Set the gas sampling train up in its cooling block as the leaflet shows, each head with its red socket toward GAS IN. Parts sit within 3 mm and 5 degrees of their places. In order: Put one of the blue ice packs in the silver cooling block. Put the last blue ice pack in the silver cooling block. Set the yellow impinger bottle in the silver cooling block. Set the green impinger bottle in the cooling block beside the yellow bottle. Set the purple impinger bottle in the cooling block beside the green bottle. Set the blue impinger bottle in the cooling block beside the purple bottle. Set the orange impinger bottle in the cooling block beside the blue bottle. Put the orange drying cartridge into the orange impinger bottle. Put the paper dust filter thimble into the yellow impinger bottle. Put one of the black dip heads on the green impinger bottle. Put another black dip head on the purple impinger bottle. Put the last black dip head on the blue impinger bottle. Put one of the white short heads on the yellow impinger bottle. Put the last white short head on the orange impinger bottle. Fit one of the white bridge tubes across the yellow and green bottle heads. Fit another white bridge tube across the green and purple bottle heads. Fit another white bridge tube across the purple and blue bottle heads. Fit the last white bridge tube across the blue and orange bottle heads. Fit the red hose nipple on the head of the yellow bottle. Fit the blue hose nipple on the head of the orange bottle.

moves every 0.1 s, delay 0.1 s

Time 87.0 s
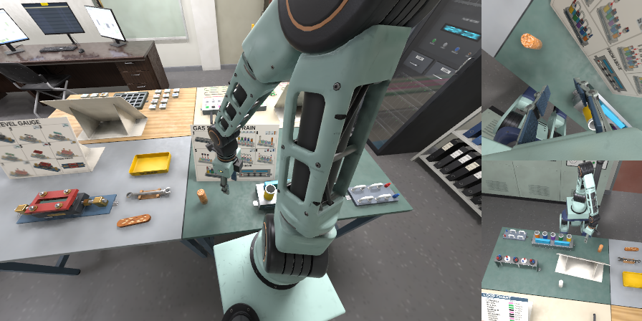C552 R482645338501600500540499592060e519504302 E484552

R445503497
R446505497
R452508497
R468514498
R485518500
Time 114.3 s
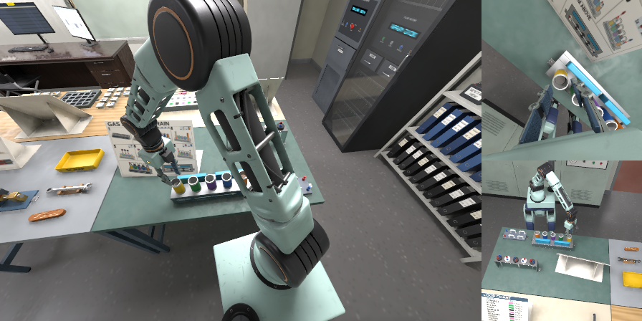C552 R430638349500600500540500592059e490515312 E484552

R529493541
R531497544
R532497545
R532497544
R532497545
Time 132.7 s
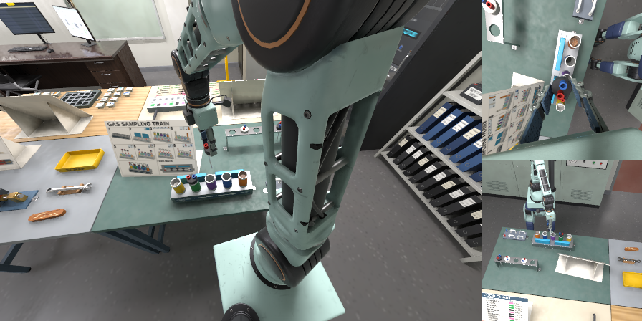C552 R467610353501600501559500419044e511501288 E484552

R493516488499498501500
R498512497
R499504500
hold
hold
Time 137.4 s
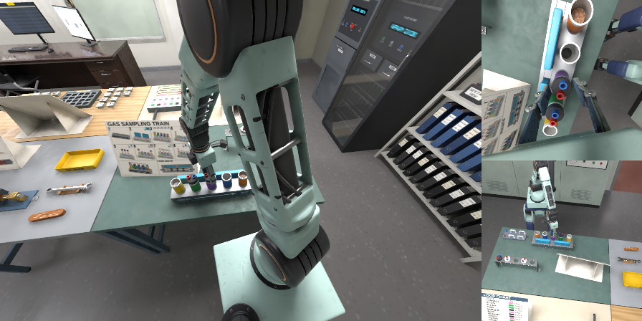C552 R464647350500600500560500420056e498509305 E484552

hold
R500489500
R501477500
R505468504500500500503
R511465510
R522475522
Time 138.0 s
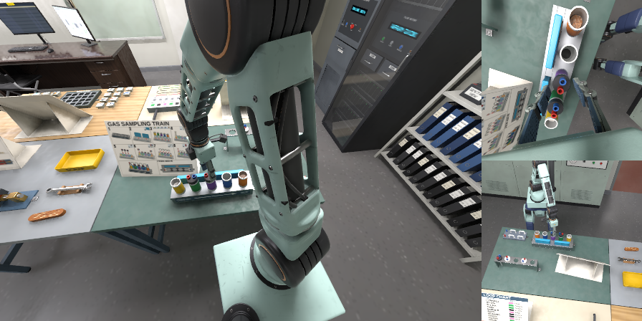C552 R466636351500600501560500420059e504505299 E484552

R533490533
R540499538
R540500539
R541500539
R540500538
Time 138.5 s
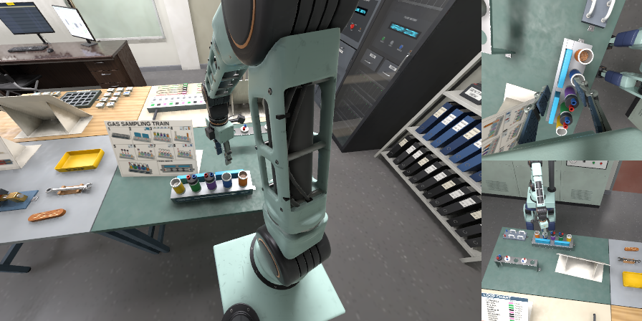C552 R485631369500600500560500420059e509507307 E484552

R540500538
R540499538
R540499538
R540500538501499500500
R540500538
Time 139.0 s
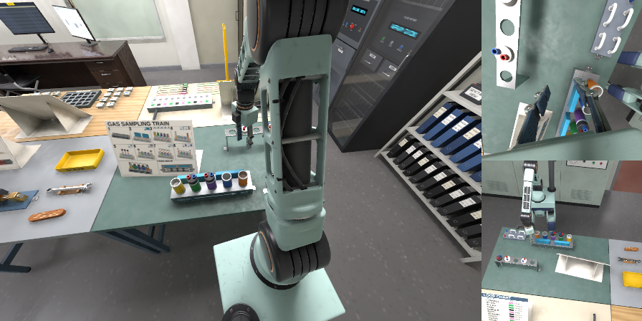C552 R509631393500600500561500421059e515513320 E484552

R540499538
R540499538
R540500539
R540500539
R541500539
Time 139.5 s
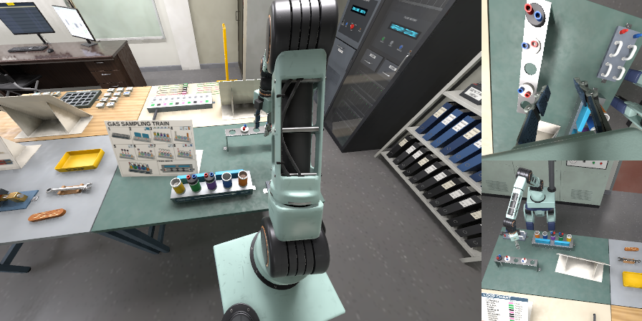C552 R531631414500600499561500421059e523525335 E484552

R541500539
R540500538
R538502537
R535506534
R524514523
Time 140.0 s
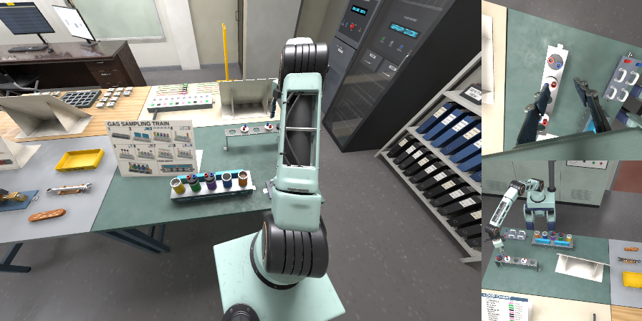C552 R552632434500600499561499421059e534546350 E484552

R511518511
R502511504
R500503501
hold
hold
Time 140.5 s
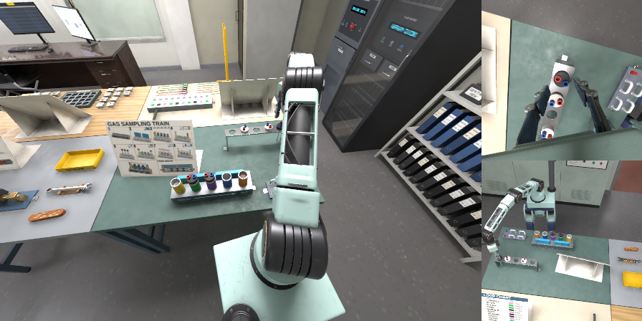C552 R555637437500600500561500421059e536551353 E484552

hold
R501508501
R503516501
R503522501
R501524501
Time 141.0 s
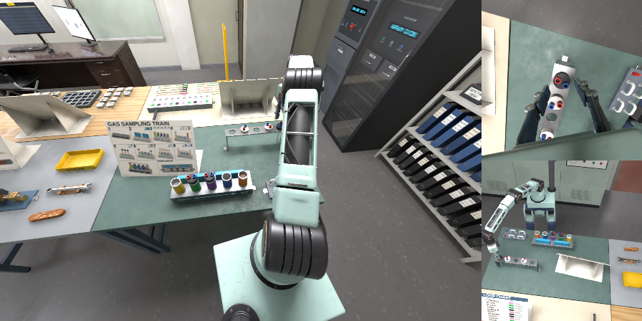C552 R556641437500600500561500421059e537554354 E484552

R500521500
R500515500
R500507500
hold
hold
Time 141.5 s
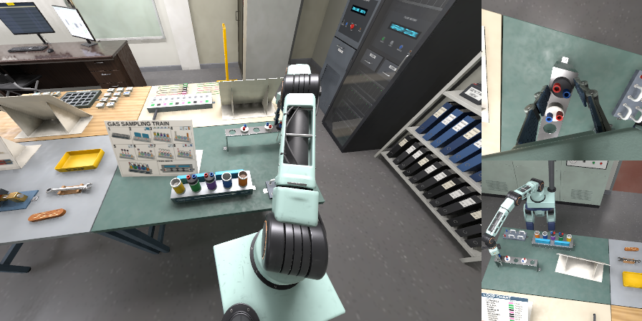C552 R556649437500600500561500421059e537556355 E484552

R500500500500501500470
hold
hold
hold
hold
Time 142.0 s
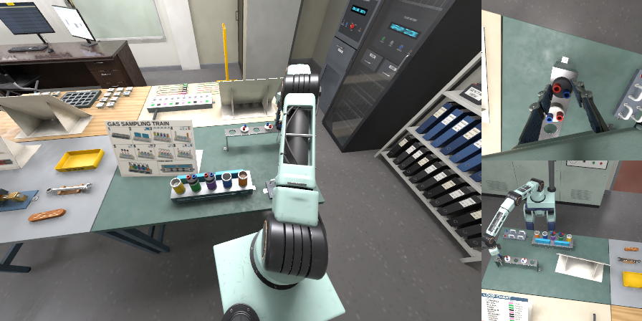C552 R556649437500600500560500420045e537557355 E484552

hold
hold
hold
R500491500
R500480500
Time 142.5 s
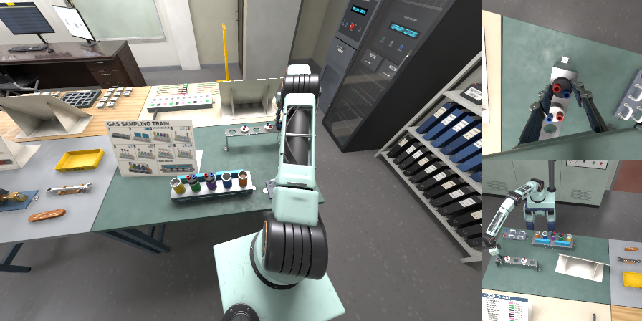C552 R556648437500600500560500420044e537556354 E484552

R500465500
R500453500
R500444500
R500440499500499500500
R495447494499494500500
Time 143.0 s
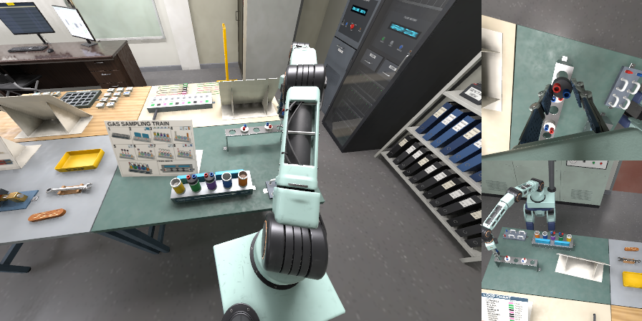C552 R556619437500600501561500421044e536548351 E484552

R489459486499489500500
R478473476500484500500
R469484465500480501500
R464489458499476500500
R462490454499472500500
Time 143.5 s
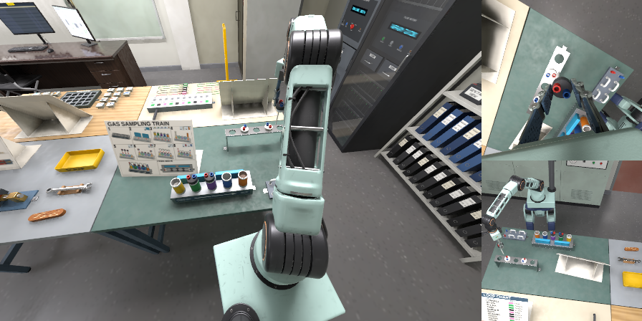C552 R543608422500600501583500444044e530526336 E484552

R460492453499470500500
R460493453499468500500
R459495453499466501500
R459496453498466501500
R459497452498466500500
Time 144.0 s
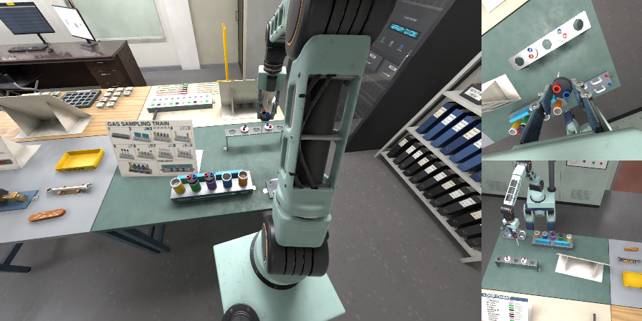C552 R521605397500600501600500503044e524509313 E484552

R459498452499466500500
R460500453499467500500
R459502453499467500500
R460503454499470501500
R460504453499472501500
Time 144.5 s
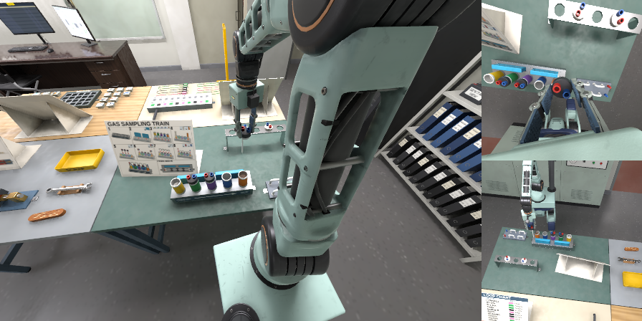C552 R499606370500600501579499561044e521501292 E484552

R462508455499475500500
R466511460499479500500
R476515473499486500500
R488518487499493501500
R496514496
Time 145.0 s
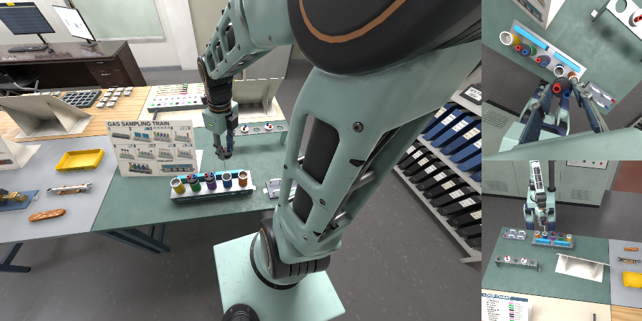C552 R484613353501600500554499584044e519500285 E484552

R499506499
R500501500500500500500
hold
hold
hold
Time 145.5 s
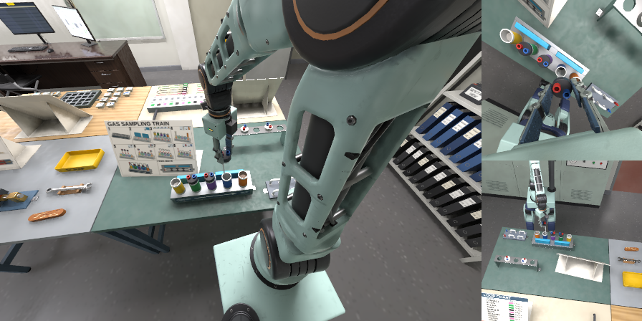C552 R484615352500600499554500584044e519500286 E484552

hold
R500507500
R500516500
R499527500
R498536500
R499541500
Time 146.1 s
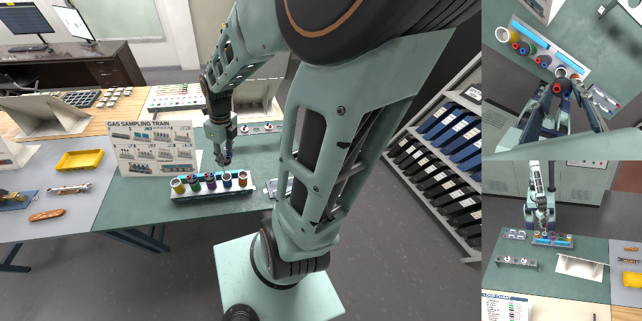C552 R483626352501600499554500584044e517502294 E484552

R499538500
R499530499e498508523
R499520499
R500509500
R500502500
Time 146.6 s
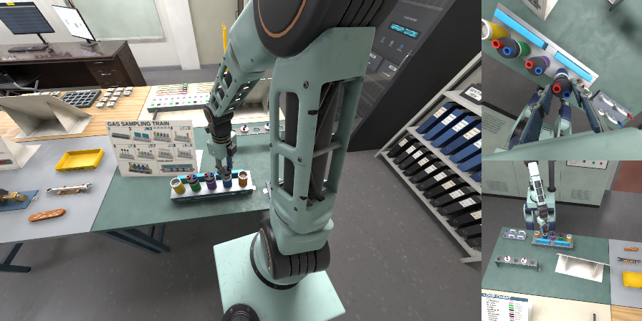C552 R483640352500600499554500584044e516505304 E484552

R500500500500501500500
hold
hold
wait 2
R500501500
R499503499
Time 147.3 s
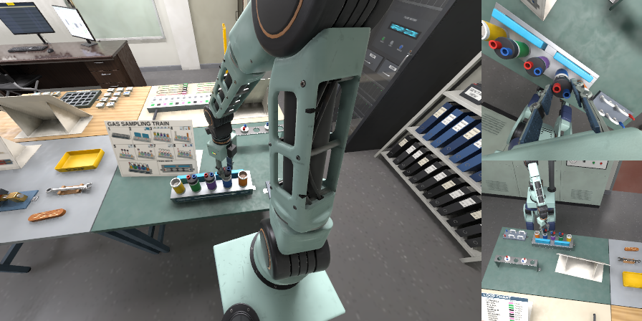C552 R483641352500600499555500584044e515505305 E484552

R499505499
R500505499
R500505500
R500505500
R500505500
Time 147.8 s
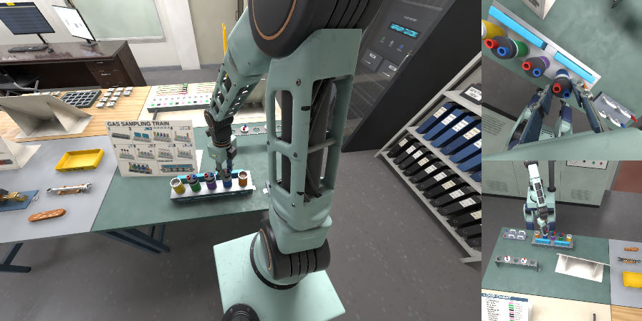C552 R483644352500600499555500584044e515506307 E484552

R500505500
R500505500
R500505500
R500505500
R500505500
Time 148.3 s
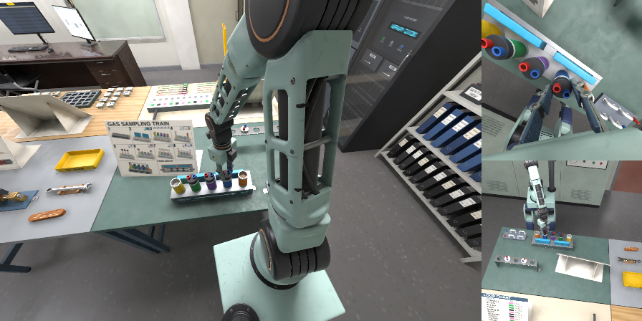C552 R483647352500600499555500584044e514507309 E484552

R500505500
R500505499
R500500500
hold
hold
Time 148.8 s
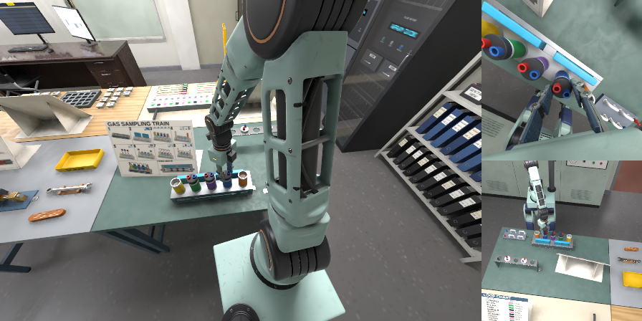C552 R483648352500600500555500584044e514508310 E484552

hold
hold
hold
R500500499500500500512
hold
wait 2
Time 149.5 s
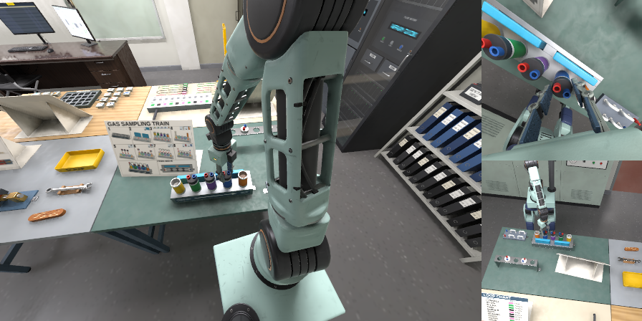C552 R483648352500600500555500584056e514508310 E484552

hold
hold
R500491500
R501480501
R501469504
R502465510500500500503
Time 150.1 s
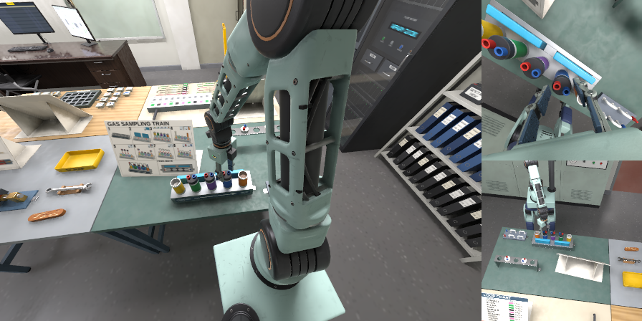C552 R483642352500600500555500584056e516505304 E484552

R507474525
R511488539
R513496548
R514498549
R514498550
